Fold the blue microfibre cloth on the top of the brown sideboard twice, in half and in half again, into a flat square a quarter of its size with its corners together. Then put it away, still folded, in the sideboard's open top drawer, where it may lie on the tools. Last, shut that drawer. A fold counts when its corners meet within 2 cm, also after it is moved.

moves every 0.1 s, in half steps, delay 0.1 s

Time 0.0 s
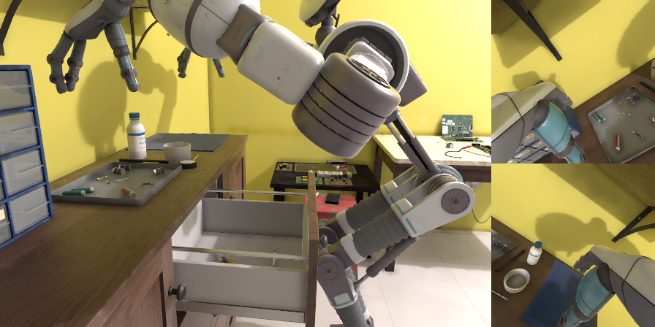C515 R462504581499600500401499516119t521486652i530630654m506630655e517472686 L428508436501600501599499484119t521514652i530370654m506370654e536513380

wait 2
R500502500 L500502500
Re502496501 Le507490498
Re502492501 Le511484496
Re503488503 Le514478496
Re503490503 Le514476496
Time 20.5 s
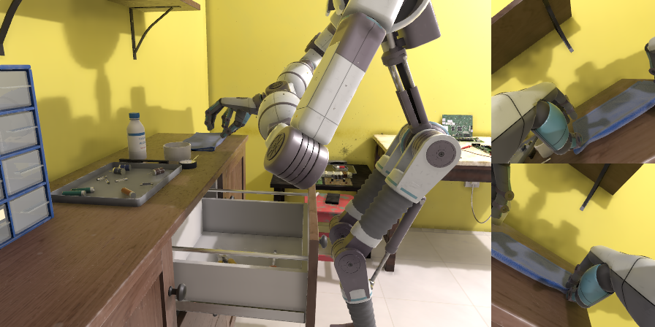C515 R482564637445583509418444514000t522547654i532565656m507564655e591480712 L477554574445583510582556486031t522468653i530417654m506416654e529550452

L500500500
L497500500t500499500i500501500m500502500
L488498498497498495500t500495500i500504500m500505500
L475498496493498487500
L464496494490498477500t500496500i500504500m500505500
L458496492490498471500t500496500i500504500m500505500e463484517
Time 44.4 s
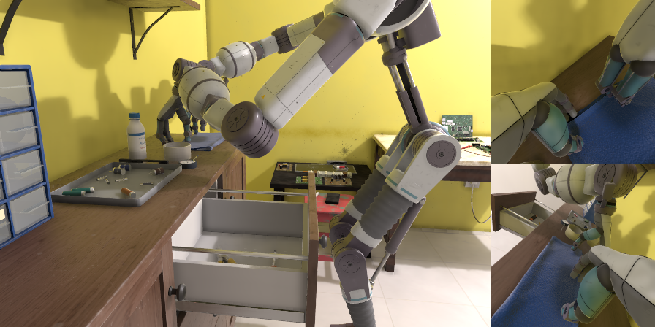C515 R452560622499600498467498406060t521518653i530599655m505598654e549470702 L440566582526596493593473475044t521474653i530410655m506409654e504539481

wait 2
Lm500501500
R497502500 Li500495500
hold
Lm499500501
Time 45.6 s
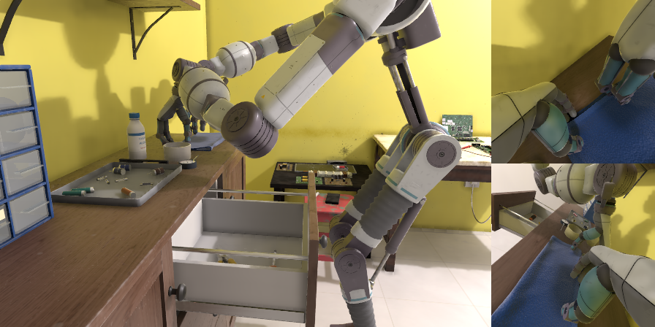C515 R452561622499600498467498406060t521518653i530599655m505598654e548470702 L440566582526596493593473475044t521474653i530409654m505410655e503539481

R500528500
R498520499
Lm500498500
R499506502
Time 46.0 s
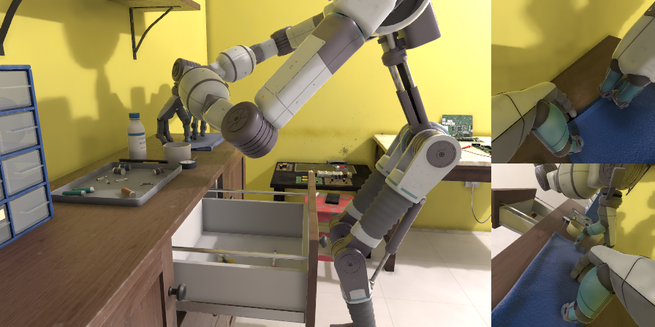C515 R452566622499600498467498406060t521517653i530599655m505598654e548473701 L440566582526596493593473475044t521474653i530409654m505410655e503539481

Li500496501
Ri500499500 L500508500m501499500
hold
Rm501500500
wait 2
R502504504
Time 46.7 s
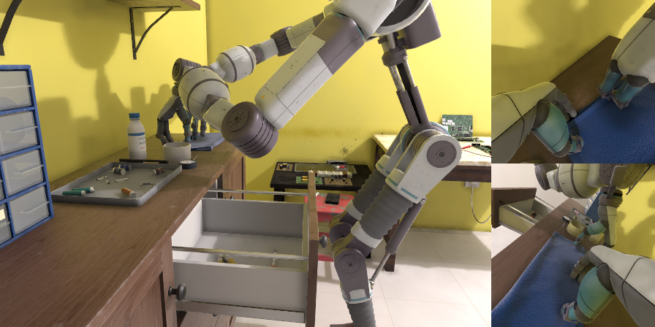C515 R452566622499600498467498406060t521517653i530598655m506598654e548473701 L440566582526596493593473475044t521474653i530409655m506409654e504539481

R502504507t500501500
R502506510 Lm499500501
R504506511m499500500
R504504511m499499500 Li500497501
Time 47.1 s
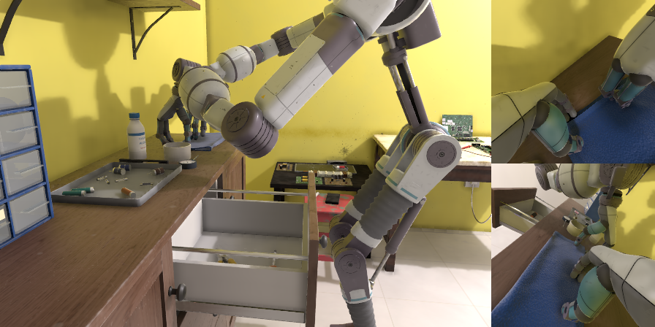C515 R452566623499600498467498406058t521519653i530598655m506599654e548473701 L440566582526596493593473475044t521474653i530409655m506409654e504539481

R504504511t500498500i500500499
Rt500497500 Lm500499500
R502506507498500499500
Rt500496500 Li500496500
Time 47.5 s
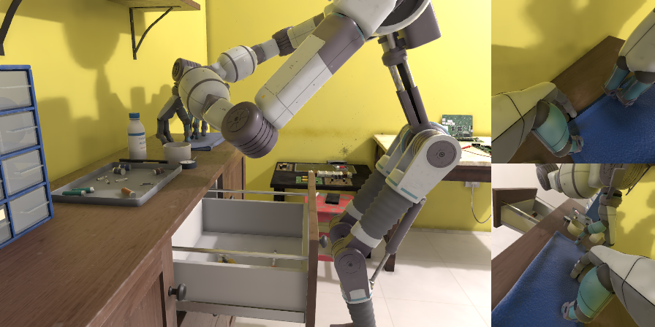C515 R453566625499600498467498406058t521520653i530598654m505598654e550473702 L440566582526596493593473475044t521474653i530410655m506410655e504539481

Lm500499500
Rt500495501i500499501
Ri500500501
hold
R502506504500502500500t500495500 Li500497500
R504506508500504500500m501499501
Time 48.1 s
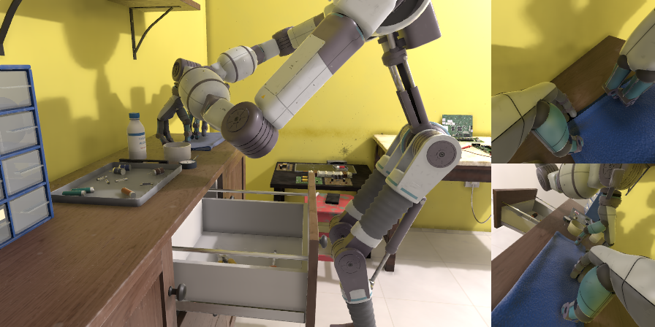C515 R453566625499600498467498406059t521519653i530598655m505598654e550473702 L440566582526596493593473475044t521474653i530409655m506410654e504539481

R506506512500506500500
R506504512t500495500 Li500497501
R506506512498506499500
R506506512498506499500t501495500m500499499
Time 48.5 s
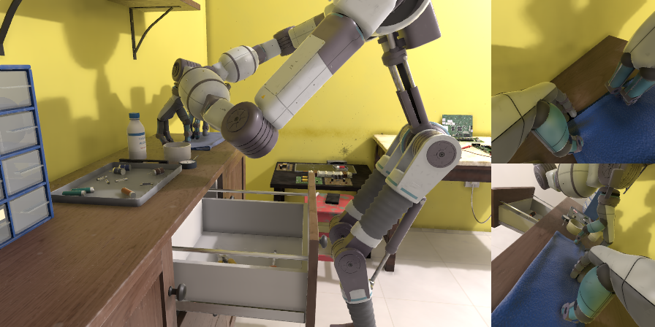C515 R454566626499600498465498407060t521518653i530598655m506599655e552472703 L440566582526596493593473475044t521474653i530409654m506410654e504539481

R505506509500506500500
R504506508
Lm501499500
Rm499499500
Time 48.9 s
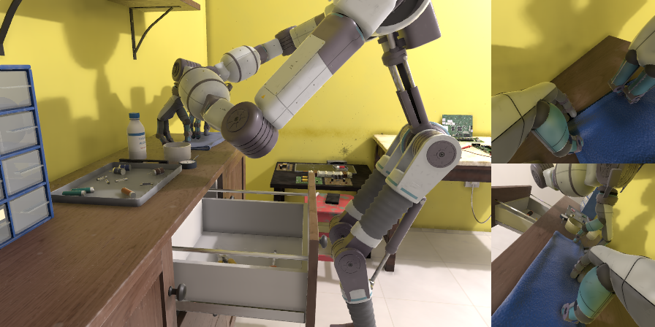C515 R455566627499600498461497408060t521518653i530598655m506598655e553472704 L440566582526596493593473475044t521474653i530410655m506410654e504539481

Ri501499500 Li500498501
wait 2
Rt501496501 L498492499m499499500
L497476497500500500500i500497500
R502504504 L493460492501500506500m499500501
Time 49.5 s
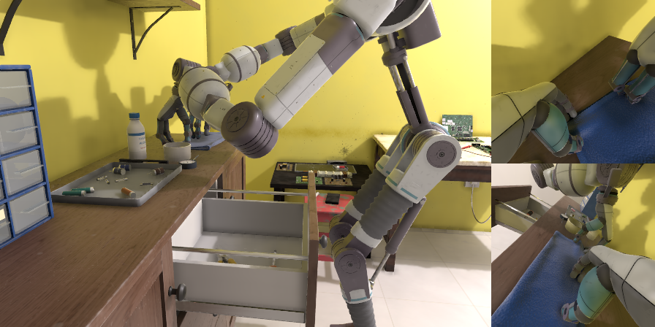C515 R455566628499600498461497408060t521517653i531598655m506598655e554472704 L440565582526596493593473475045t521474653i530409655m506409654e503539481

Ri499500499 L496454486502498510500i500501499m500501500
L495456483503498512500i500502499
R502506501m500501500 L497466485503500512500i500502500
L498482490i500501500
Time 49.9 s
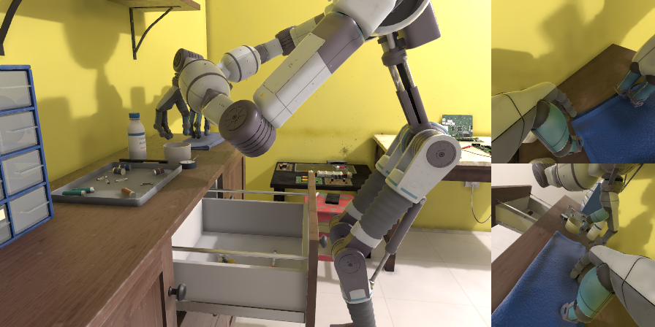C515 R455566628499600498461498408060t522517654i530597654m505597654e554472704 L439557579520598495595479475045t521474653i530409654m506409654e502538478

Ri500501501m500502500
Rt500497500
L499502502500500500500
R502506504t500497499
R503504515
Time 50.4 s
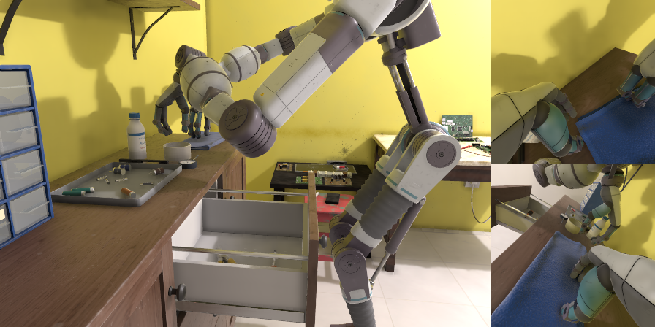C515 R455566628499600498461498408060t521517654i530598655m505598654e554472704 L439554578517599495595483474044t521474653i530410654m506410654e502538477

R505504532t500497500m501502500
R506506543
R508506545 L502500501
R507506539
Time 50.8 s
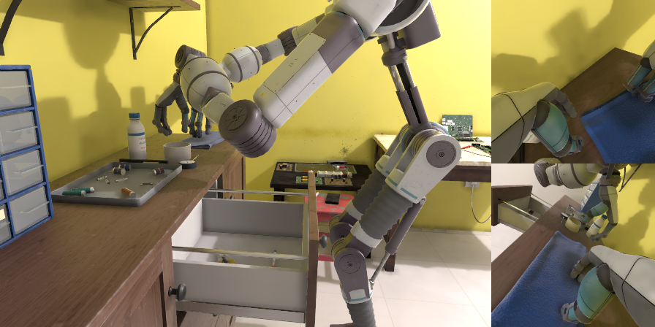C515 R456566634499600498461497408060t522518653i530599655m506599654e557472705 L439554578517599495595483475044t521474653i530410654m506410654e502538477

R505506535t500497500
R504506524m499500500
Ri500499499
hold
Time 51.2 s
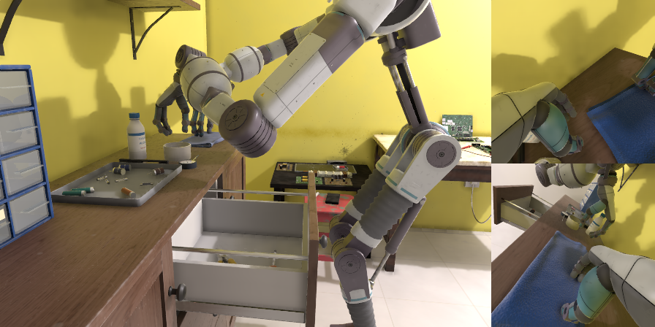C515 R457566639499600498461497408060t522518653i530599655m506599654e560472706 L439554578517599495595483474044t521474653i530410654m506410654e502538477

Rm500500501
hold
hold
Ri501500501
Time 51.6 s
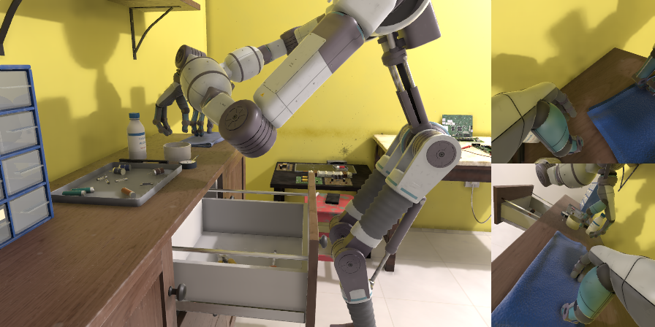C515 R457566640499600498461498408060t522518653i530598654m506598655e560472706 L439554578517599495595483474044t521474653i530410654m506410654e502538477

hold
hold
Rt499497501i500499500
hold
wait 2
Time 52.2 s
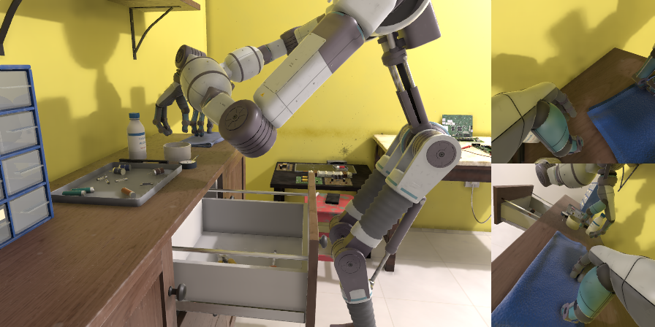C515 R457566639499600498461498408060t521518654i530598655m506598655e560472706 L439554578517599495595483474044t521474653i530410654m506410654e502538477

R501486506t500494500i499502500m500503500 L508482491500502503500
R504466511497500500500t500490500i499507500m500507500 L516464477502506504500
R510456526489498504500t500486500i500510500m500511500 L521454458502512507500e503488446
R519462541479494507500i500511500m500510500 L523460442504518508500
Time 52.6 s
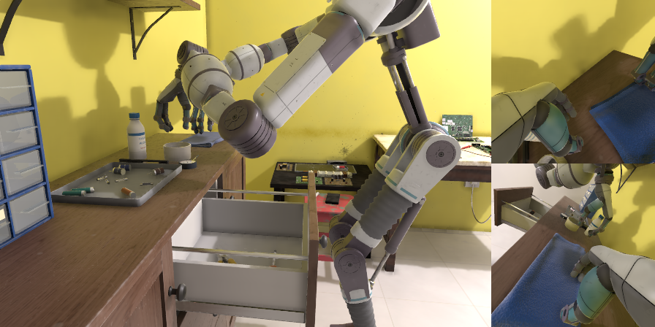C515 R457562641499600496461496408072t521510654i530603655m506603655e561471707 L441550575514599496595485472044t521474653i530410654m506410654e503537474

R527478555471492507500t500493500i500510500m500509500e550506514 L523470433504520508500
R530494562467490509500 L521484432504522508500
R530500565466490511500 L518488433504522508500
R530502565463490511500 L515488433505522507500
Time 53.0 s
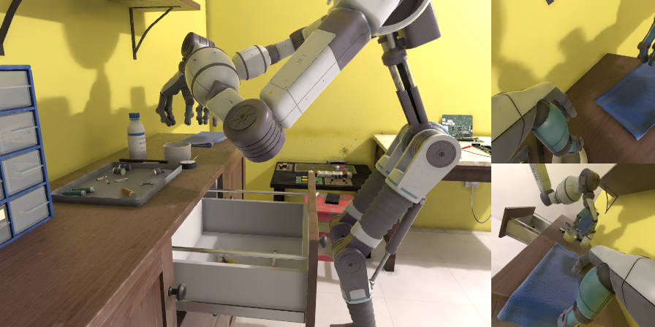C515 R462557651493597476468475409092t521501654i530614655m506614655e571472710 L445544562507600497590493458044t521474653i530410654m506410654e506536458

R530504562463490511500 L515488430505524507500
R528508558464490510500 L513490426505526507500
R525520546467490509500 L509496418507528508500
R521534532468492508500e494562482 L503502410508530509500
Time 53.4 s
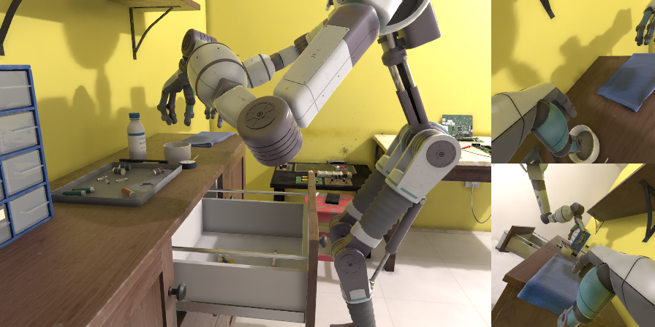C515 R468557662488587452477450416093t521501654i530614655m506614655e577478710 L448541547500600500582500442044t521474653i530410654m506410654e514533439

R517550514474494507500e490574477 L497510405510530510500
R511558499478496505500e487576472 L491514406510532510500
R507558488481496505500e484572469 L489516409511532509500
R505554481483496502500e487570469 L485516413511530509500
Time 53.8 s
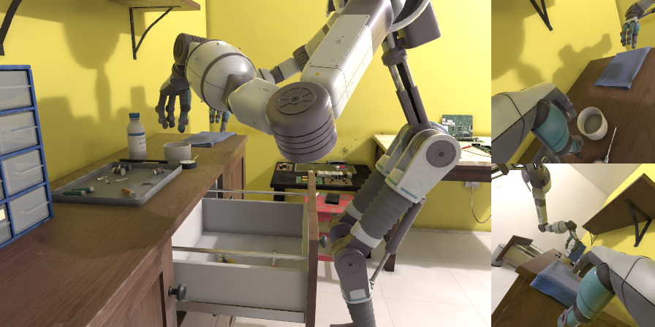C515 R471565664486577438483436425093t521501654i530615655m506614655e576491706 L447543531494600506568509428044t521474653i530410654m506410654e527525416

R499540469489498501500e494558475 L488514432509522505500
R495522455494500501500e502544481 L490512451506514502500
R493508451e508532486 L494508469502510501500
R493504454e510528488 L496508476502508501500
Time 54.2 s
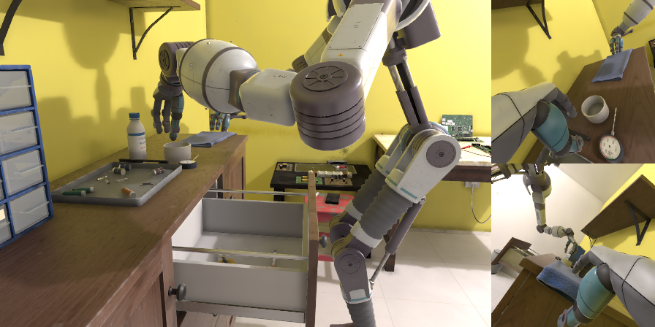C515 R471573658486571431486429431093t521501654i530614655m506614655e574503701 L445545517491599514555516418044t521474653i530410654m506410654e535516403

R493504458500500500500e510528488 L497508482502506501500
R494500462e510526488 L497506485500504500500
R498500478e506518492 L499506492
R499498492
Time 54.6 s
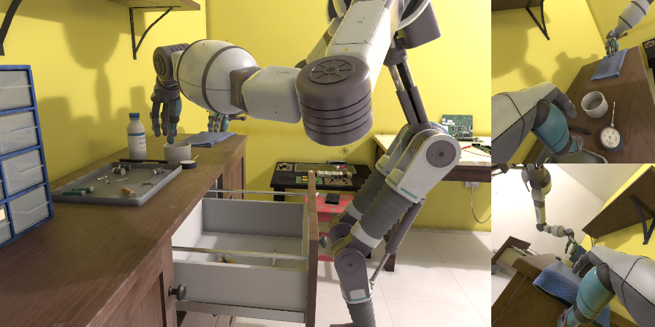C515 R469573648486571431486429431093t521501654i530615655m506614655e576509698 L444547512491598515551517415044t521474653i530410654m506410654e537513400

hold
L500498500
hold
hold
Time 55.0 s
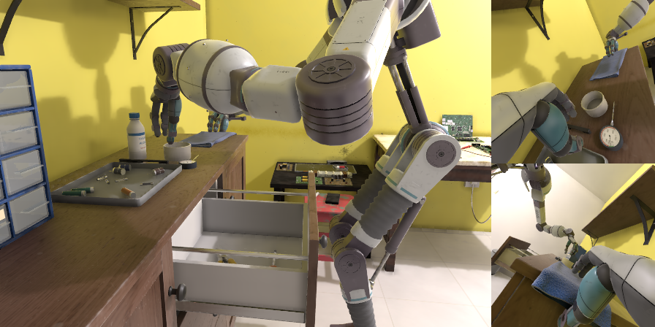C515 R469573648486571431486429431093t521501654i530615655m506614655e577510698 L444547512491599515551517416044t521474653i530410654m506410654e537513400

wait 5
R502500501i500498500m500497500
R502498504t500502500i500496500m500495500e505508497
R501496508e507512495
R500494510i500496500m500495500e507510495
